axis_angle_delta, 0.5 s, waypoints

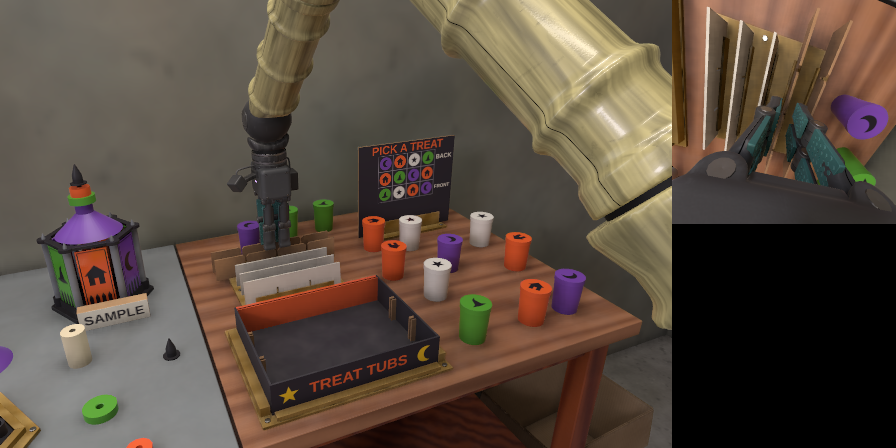R 674 -716 876, 0 1 -100, 64 -77 -1, 18. Base. Camera 288 124 1302, 27 -87 -40, -96 -29 -1

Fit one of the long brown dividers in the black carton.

position: 0.0 0.0 -2.7; rotation: -0.01 -0.05 1.00 0.5
base: 0.0 0.0 0.0
